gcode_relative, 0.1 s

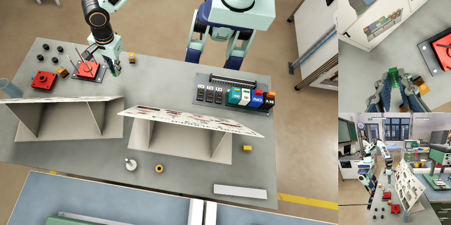R 416 -457 101, 0 -2 -100, -22 -97 2, 15. Base. Camera 848 -194 778, -39 -1 -92, -16 98 5

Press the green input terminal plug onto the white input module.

G91 G1 X-0.9 Y22.8 Z7.1 A-0.1 B0.0 C-2.7 S0.0
